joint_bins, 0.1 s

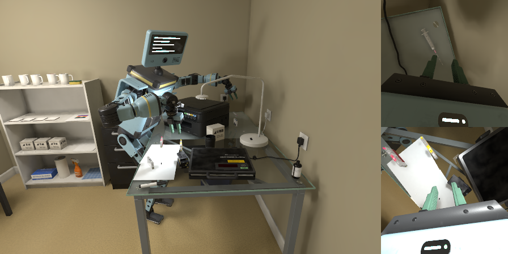R joints 92 78 -59 132 98 -86 -35, 370 -298 186, 1 25 -97, 100 -5 0, 34. L joints 122 76 -96 69 -105 63 79, 559 695 186, 38 30 -87, 92 -20 34, 37. Torso joints 393. Base. Camera 856 -1333 621, -33 88 -34, 94 34 -3

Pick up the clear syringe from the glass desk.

128 128 128 128 128 128 128 79 119 121 127 115 131 124 147 85 128 128 128 128
